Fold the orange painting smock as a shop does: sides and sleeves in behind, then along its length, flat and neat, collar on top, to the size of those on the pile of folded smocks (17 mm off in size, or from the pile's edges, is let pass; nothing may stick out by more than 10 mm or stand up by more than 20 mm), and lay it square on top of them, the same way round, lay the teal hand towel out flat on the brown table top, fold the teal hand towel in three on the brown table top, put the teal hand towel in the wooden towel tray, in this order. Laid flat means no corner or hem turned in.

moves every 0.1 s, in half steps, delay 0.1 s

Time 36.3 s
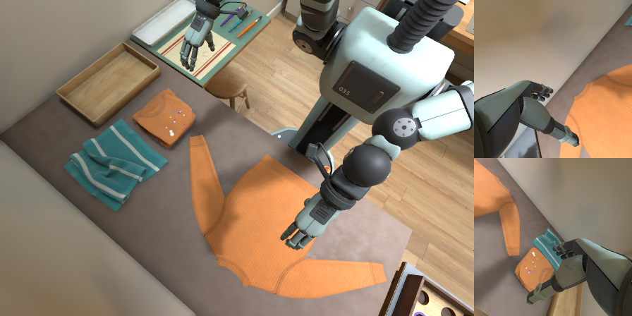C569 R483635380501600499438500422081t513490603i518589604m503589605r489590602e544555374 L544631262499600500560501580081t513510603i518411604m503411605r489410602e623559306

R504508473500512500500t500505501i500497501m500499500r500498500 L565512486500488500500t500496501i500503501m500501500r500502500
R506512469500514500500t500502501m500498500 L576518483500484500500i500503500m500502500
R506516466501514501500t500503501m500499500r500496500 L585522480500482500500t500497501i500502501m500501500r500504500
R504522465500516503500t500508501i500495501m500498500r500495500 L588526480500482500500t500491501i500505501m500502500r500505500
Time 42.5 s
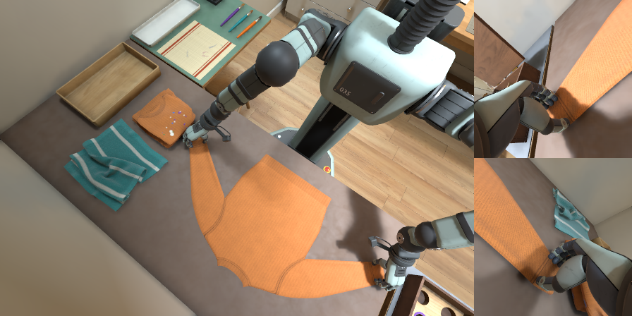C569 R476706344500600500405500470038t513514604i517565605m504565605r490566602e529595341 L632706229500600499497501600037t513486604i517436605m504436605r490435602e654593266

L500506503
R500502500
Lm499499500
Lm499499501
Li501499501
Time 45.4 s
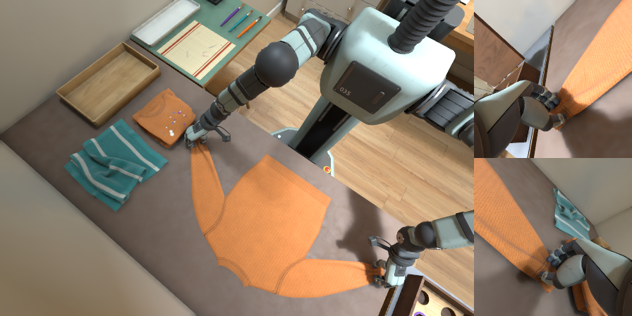C569 R476706345500600500405500470020t513524604i517555605m504556605r490556602e529596341 L631706229500600499497501600019t512477604i518445605m503445605r490444602e654593266

Rt502518494i500491497m500496498 Lt502480494i500508498m500504499
Lt502478492i500511497m500506498
Rt502518492i500490497m500495498 Lt503478489i499514495m500507497r500502500
Rt502519490i499487495m500494498 Lt502485493i499511496r500502500
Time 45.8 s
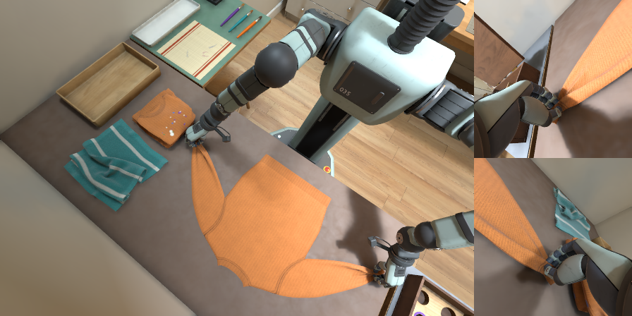C569 R476707345500600500405500470001t514537600i518549603m504552603r490551602e529596341 L631706229500600499497501600001t513462601i518449604m503448604r490449602e654593266

Rt504526484i499482492m500491497r500499500 Lt504476486i499517493m500509497
Rt504527482i499481491m500490496r500498500 Lt504475484i500519492m501509497r500502500
Rt505528480i499479490m501489496r500497500 Lt505472480i500521490m501510496r500502500
Rt504528481i498478490m501490496 Lt506471480i501523490r500502500
Rr500498500 Lm501509496r500502500
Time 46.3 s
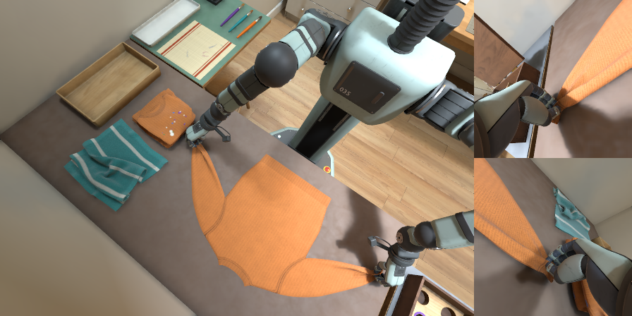C569 R476707345500600500405500470000t514542599i519550604m503549603r490549602e528596341 L631706229500600499497501600000t512461601i513449604m503452603r490451602e654593266

Ri497477489m500490496r500498500 Lt506471479i502524489m500510496
Rt505526481r500498500 Lm500510496r500502500
Ri498476488m501489496 Lt504472479i499525488
Rt505527481r500498500 Lt505471479
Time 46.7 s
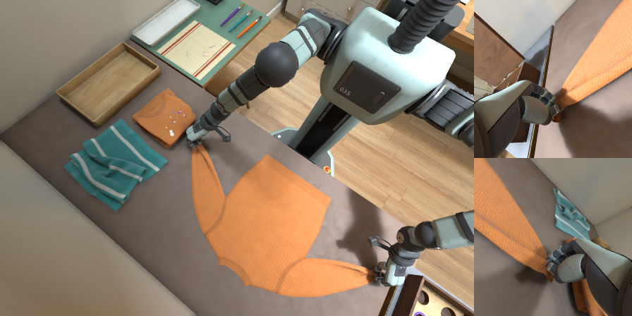C569 R476707345500600500405500470000t513543599i518550605m502548604r490546602e529596341 L631706229500600499497501600000t514459600i516448605m503454603r490454602e654593266

Li500526488r500501500
Ri498475488m501489495 Lm501509496
Rt505527480i498474487r500499500 Lr500501500
Rm501488494 Lt504471479i499527487r500501500
Rt505527480r500498500 Lm500509495
Rt505527480 Lr500501500
Lt504470478
Rm499487493 Lm501509495
Ri497473486
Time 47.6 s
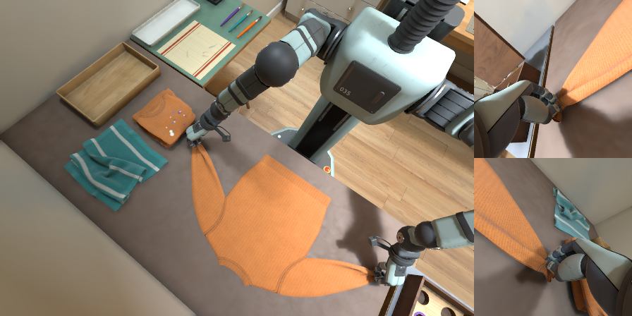C569 R476706345500600500405500470000t514544600i519550606m505548605r490543602e529596341 L632706229500600499497501600000t515458601i518448605m503455603r490456602e654593266

Rt505527480
Rm503491495
R503496500500498500500
R504488499501496501500
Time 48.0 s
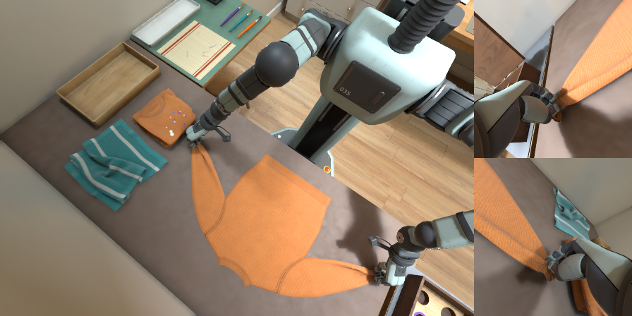C569 R476706345500600500405500470000t513546599i519550606m501545604r490542602e529596341 L632706229500600499497501600000t515458601i518448606m504455603r490456602e654593266

R506476497501492501500m503490495
R510462496501490504500
R516450493503486506500
R521442490503482506500
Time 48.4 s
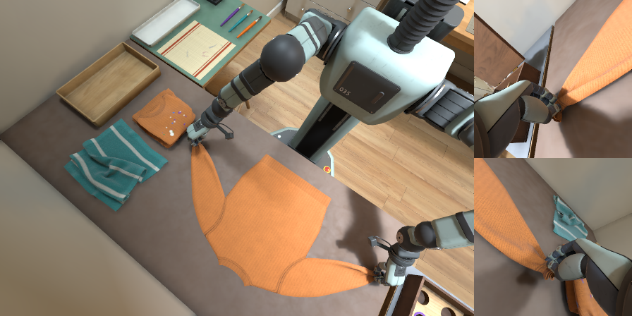C569 R478699343497600501408498462000t514546599i519550606m504545604r490542602e533589341 L631706229500600499497501600000t515458601i518448606m504455603r490456602e654593266

R528438486503478506500e525440523
R533438485503478506500e523434534
R535440482504480504500e528438534
R540444477506480506500e532442533
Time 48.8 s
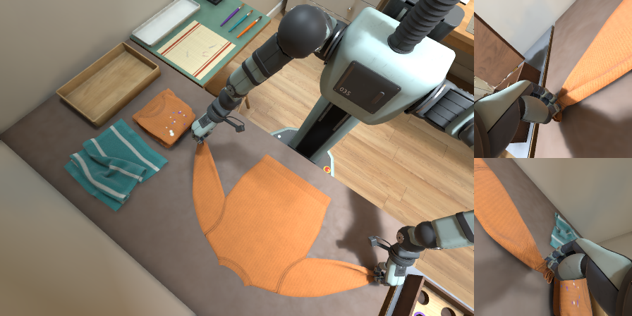C569 R484687340493600503414495449000t514546599i519550606m504545604r490542602e537579346 L631706229500600499497501600000t515458601i518448606m504455603r490456602e654593266

R545448475504480507500e534448534
R548452475503480506500e537454534
R550456473503480506500e532458535
R551460472503480506500e527462538
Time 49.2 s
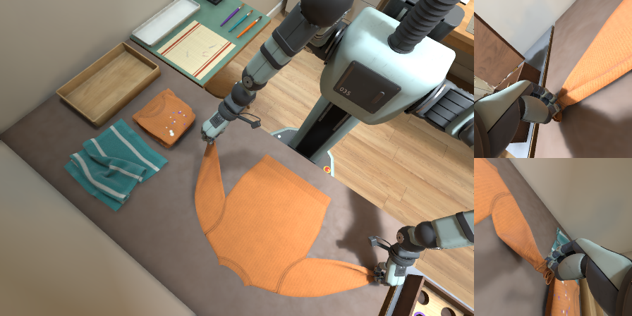C569 R495674333487599504424493435000t514546599i519550606m504545604r490542602e548564355 L631706229500600499497501600000t515458601i518448606m504455603r490456602e654593266

R552466470504480504500e530470530
R557472469504480504500e530476524
R559476466504480504500e521480524
R561480465503480506500e514484523
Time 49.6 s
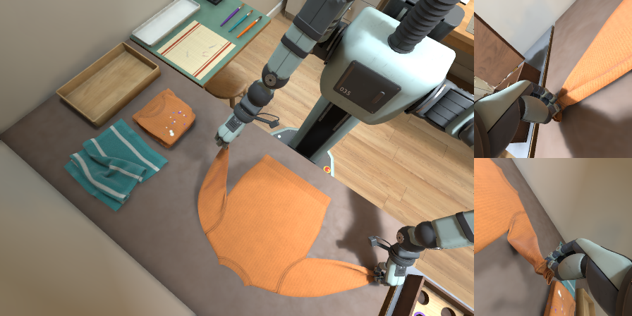C569 R507668326482598505436492424000t514546599i519550606m504545604r490542602e554558361 L631706229500600499497501600000t515458601i518448606m504455603r490456602e654593266

R562486463503480506500e508490514
R562490463504480504500e503494508
R561496465503480506500e497500500
R561504465503480506500e493508490
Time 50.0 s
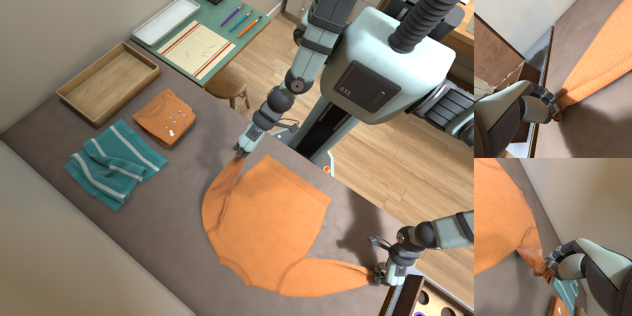C569 R519665318478597504447492416000t514546599i519550606m504545604r490542602e556557363 L631706229500600499497501600000t515458601i518448606m504455603r490456602e654593266

R564510465504478504500e490514482
R564512465504478507500e489518475
R562518466504478507500e487524467
R561522465503478506500e497526463
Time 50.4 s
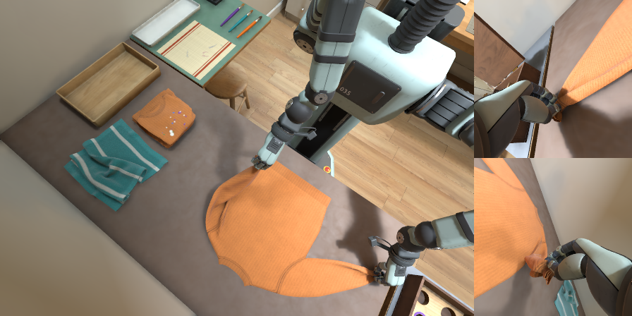C569 R532667310472596503462492408000t514546599i519550606m504545604r490542602e555559360 L631706229500600499497501600000t515458601i518448606m504455603r490456602e654593265

R558528468503480506500e499532459
R554532469503480506500i497472485e500538455
R552538470504478504500e494542452
R551544472504478504500e486552449
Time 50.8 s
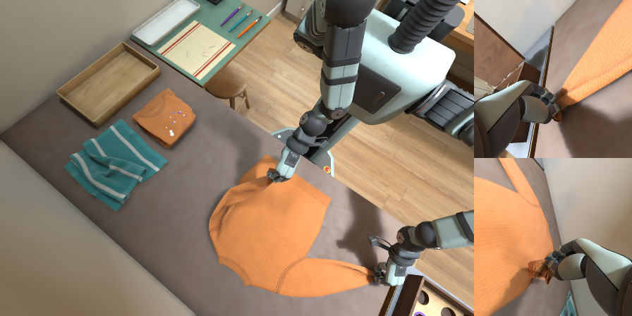C569 R544674302468595501477493403000t514546599i519551606m504545604r490542602e554566351 L632706229500600499497501600000t515458601i518448606m504455603r490456602e654593266

R548548475503478506500e479562450
R544552476503478506500e478568452
R541556479503478506500e475574455
R537558480503478506500e472578460
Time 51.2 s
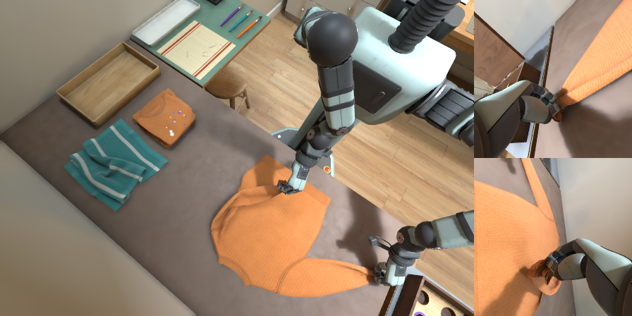C569 R555686295463593498495496400000t514546599i519551606m504545604r490542602e549582338 L631706229500600499497501600000t515458601i518448606m504455603r490456602e654593265

R531560486503478506500e470580467
R525560489503478506500e469578474
R520552492504482504500e477564483
R513542493503486503500e482548490
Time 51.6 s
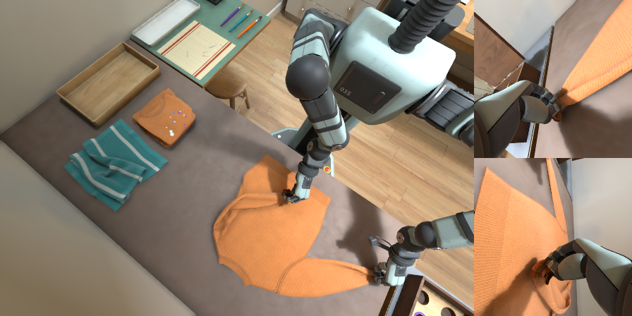C569 R560698292460591494509498400000t514546599i519551606m504545604r490542602e545595333 L631706229500600499497501600000t515458601i518448606m504455603r490456602e654593266

R508528497501490501500e483536494
R504518499501492501500e484526499
R503508500500496500500e493516499
R501502501e494508500
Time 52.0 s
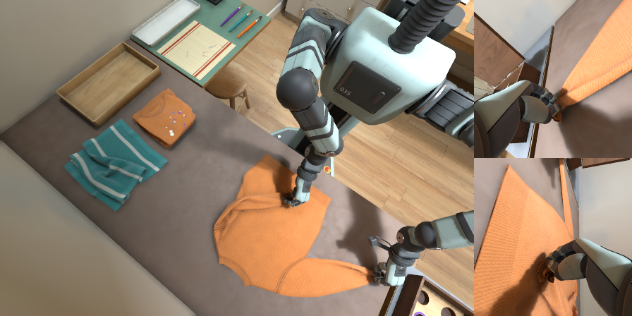C569 R562704291458591493516500401000t514546599i519551606m504545604r490542602e541604332 L631706229500600499497501600000t515458601i518448606m504455603r490456602e654593266

hold
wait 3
Rt503521485i497475488m500492495r499501500
Rt500503498i498488495m500501499r499508500
Rt499481505i499503499m500510501r500513500
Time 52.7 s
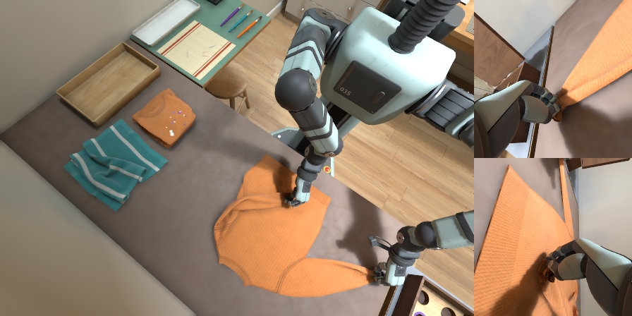C569 R562704291459591493516499401000t514546599i519551606m503545604r489543602e541604332 L631706229500600499497501600000t515458601i518448606m504455603r490456602e654593266

Rt498474505i499507499m500513501r500515500
Rt498470506i499507499m500514501r501509500
Rt499478502m500507500r500505500
Rt500485501i500502500m500502500
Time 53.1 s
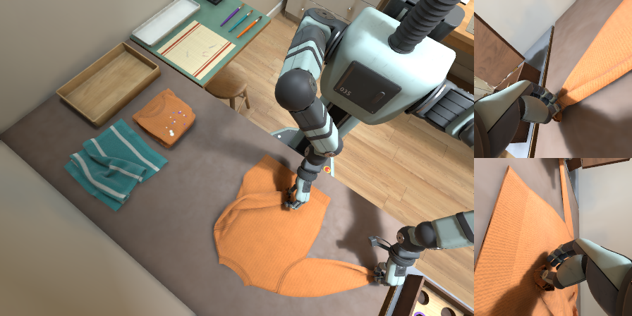C569 R562704291459591493516500401024t512522604i518558605m503558605r490557602e541604332 L631706229500600499497501600000t515458601i518448606m504455603r490456602e654593266

Rm500499500
R500498503t500498500i500502500m500502500r500504500
R500496503t500504500i500503500m500503500
R499494501t500502500i500506500m500506500r500506500
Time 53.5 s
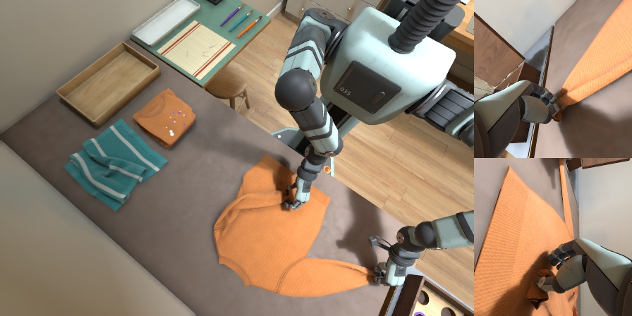C569 R562703291459591493516500401035t513513605i518560605m503560605r489561602e541604332 L631706229500600499497501600000t515458601i518448606m504455603r490456602e654593266

R499494501t500498500i500508500m500508500r500508500
Rt500493500i500510500m500510500r500510500
R501498501t500492500i500509500m500509500r500509500
hold
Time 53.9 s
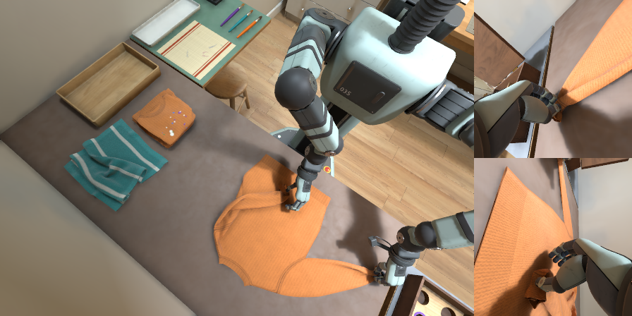C569 R562703291459591493516500401049t513509605i518570605m503571605r489571602e541604332 L631706229500600499497501600000t515458601i518448606m504455603r490456602e654593266

hold
hold
R504494501t500499500
R513484501500502497500
R520472503501502493500
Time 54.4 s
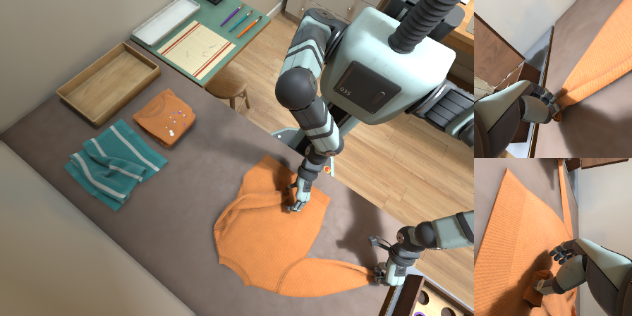C569 R563702291459591493516500401055t513506605i518573605m503573605r489573602e541602332 L631706229500600499497501600000t515458601i518448606m504455603r490456602e654593266

R523462503504504490500i500499500r500499500
R511444503504508484500t500501500m500499500
R497430503503510480500
R479426507503512477500t500503500i500498500r500496500
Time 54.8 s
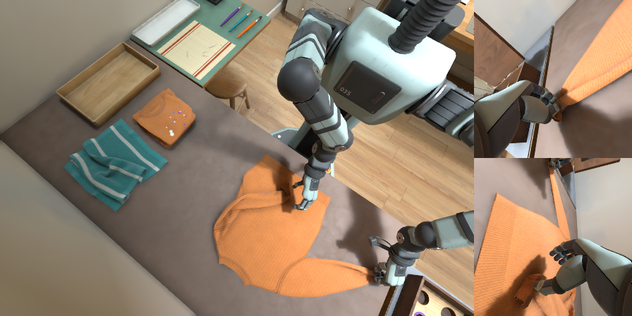C569 R566694291466594496513500401055t512506605i518572605m503573605r489573602e540597334 L631706229500600499497501600000t515458601i518448606m504455603r490456602e654593266

R460426511503514477500t501510500i500494500m500497500r500498500e425460563
R446434517501514479500t500502500i500499500m500498500
R436448524500516480500t500507500i500495500m500497500
R433466535500518486500t499497500i500501500m500499500
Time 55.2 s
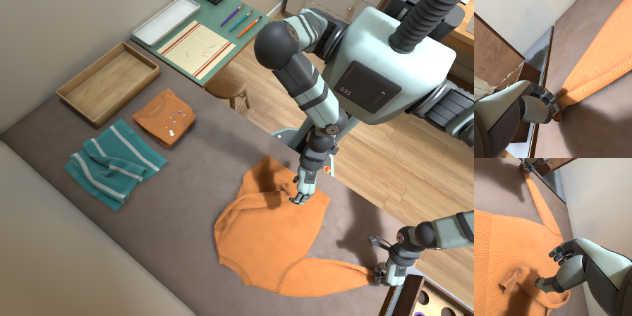C569 R557677294484599500501500400046t513511605i518569605m503571605r489570602e521586353 L631706229500600499497501600000t515458601i518448606m504455603r490456602e654593265

R431480546500518489500t500498500i499500500m500499500r500499500
R431488552500518492500i500501500m500499500
R432492556500516492500t500500499r500498500e445510583
R435492559499514493500t500501500m500499500e447516589
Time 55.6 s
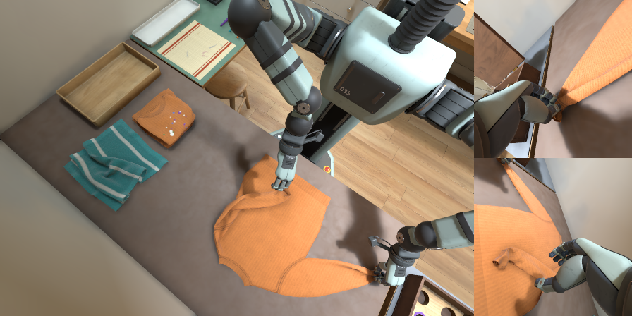C569 R543673304492600501488500401047t513510605i518569605m503569605r489570602e509585370 L631706229500600499497501600000t515458601i518448606m504455603r490456602e654593266

R438492562500514494500i500499500m500498500e454518593
R440494565501514496500t500504500i500497500r500499500
R442496566500512497500t500501500i500498500r500499500
R445494566499510496500t500504500i500498500m500499500
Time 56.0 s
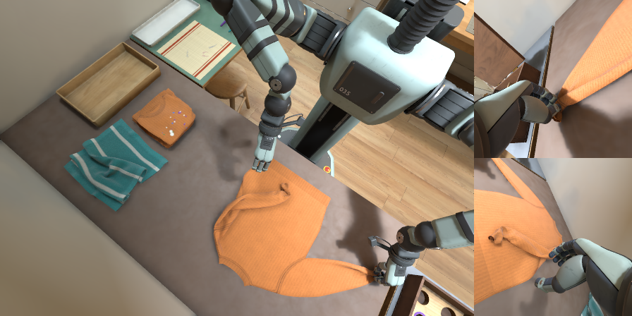C569 R531672317496600501479501402044t513511605i518568605m503568605r489569602e502588386 L631706229500600499497501600000t515458601i518448606m504455603r490456602e654593266

R446496568500510497500t499500500i500499500r500499500
R447496569500510497500t500499500
R449496568499508499500t500499500m500499500r500499500
R452498568500508500500
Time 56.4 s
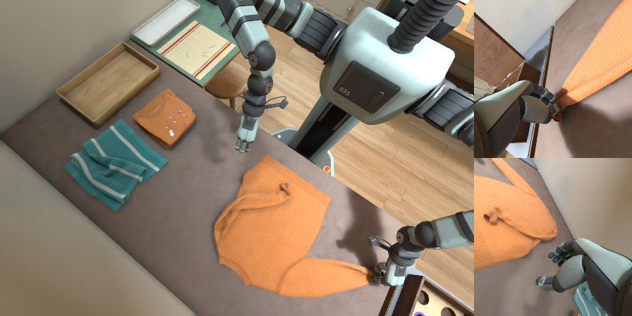C569 R518671334499600500470500404041t512513605i518566605m503567605r489568602e498600418 L631706229500600499497501600000t515458601i518448606m504455603r490456602e654593266

R456498564501508499500r500499500
R463498554
R473500544500504500500
R482500530
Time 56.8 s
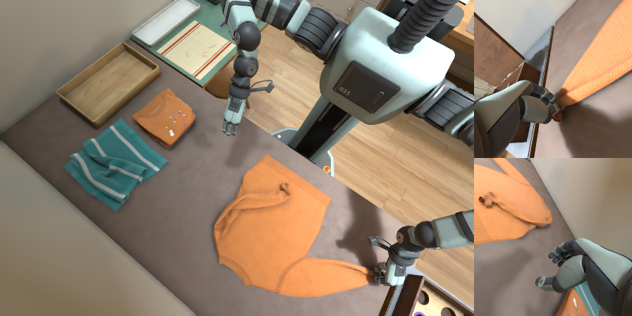C569 R510671345500600500467500406041t513512605i518566605m503566605r489567602e501611432 L631706229500600499497501600000t515458601i518448606m504455603r490456602e654593266

R490498518
R496498510500502500500
hold
hold
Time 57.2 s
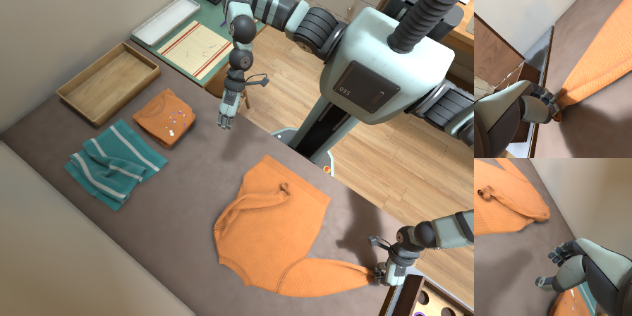C569 R507671350500600500465500406041t513512605i518566605m503566605r489567602e504619438 L631706229500600499497501600000t515458601i518448606m504455603r490456602e654593266

hold
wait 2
R503498497
hold
hold
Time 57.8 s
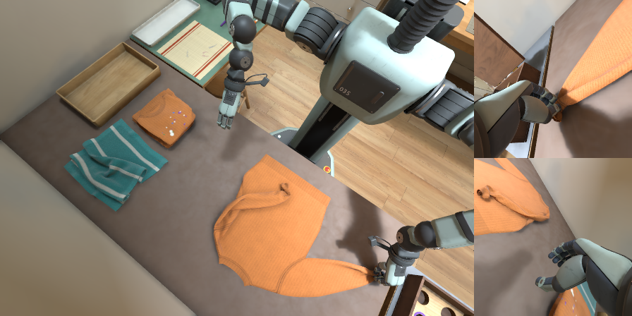C569 R507671350500600500465500406041t513512605i518566605m503566605r489567602e504618437 L631706229500600499497501600000t515458601i518448606m504455603r490456602e654593266

hold
R507498496500502500500 L501502501t504473481i499525488m500508496
R510500490500506500500 L501500501t501487493i499517494m500503499r500498500
R509500489 Lt498508502i500504499m499495501r500492500
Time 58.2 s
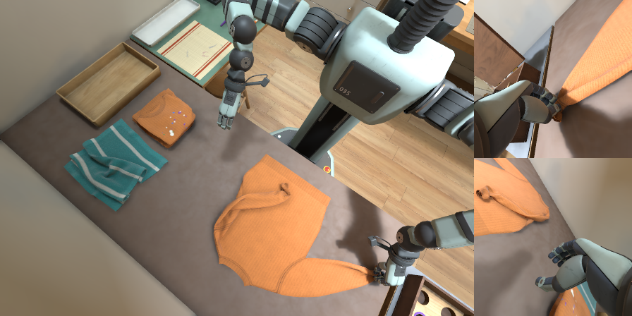C569 R507671349500600500464500407041t513512605i518566605m503566605r489567602e503617437 L631706229500600499497501600000t515458601i518448606m504455604r490456602e654593266

R506498494 Lt498517504i500499500m500491502r500492500
R504498499500502500500 Lt497519504i500498500m500490502r500492500
Lt498517503i500496500m500493501
Lt499508501m500497500
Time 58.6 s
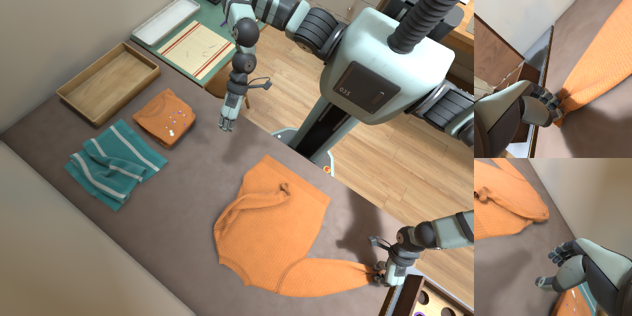C569 R508671348500600500462500408041t513512605i518566605m503566605r489567602e502614434 L631706229500600499497501600010t513471604i518448605m504448605r490448602e654593266

hold
hold
R503502494500502500500 L503498500t500501499i500498499r500499500
R507504484500506500500i500501500 Lt501502499i500497499m500499500r500498500
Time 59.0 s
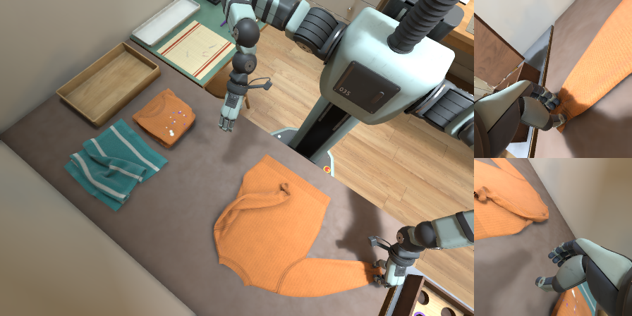C569 R508671348500600500461500408041t513512605i518566605m503566605r489567602e502613433 L631706229500600499497501600020t512478605i518446605m503445605r490446602e654593266

R511508472501510501500e482460450 Lt501504499i500495500m500496500r500495500
R517512460500512503500t500499500m500501500r500501500e480446426 L500498500t500501500i500498501m500497500r500497500
R521518448499518501500i500501500e482436397 Lt500503500i500496501m500494500r500494500
R527520439499522501500t500498500i500501500m500502500r500502500 L501498501m500497500r500497500
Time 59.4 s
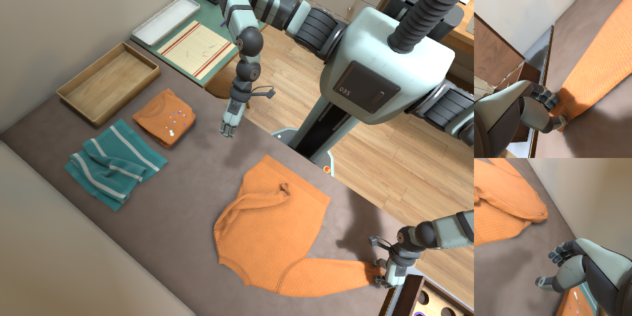C569 R510673340500600501454500411042t512512605i518567605m503567605r489567602e498601417 L631705229500600499497501600026t513480604i518442605m503442605r490442602e654592266

R536522434500524500500 Lt500505500i500494500m500494500r500494500
R544522434500526500500i500501500 L503498500t500501500i500499500m500499500r500499500
R552520442499528501500t500499500i500501500m500501500 L503496500t500504500i500497500m500496500r500496500
R558518451499530501500 L501496501t500506500i500495500m500495500r500495500
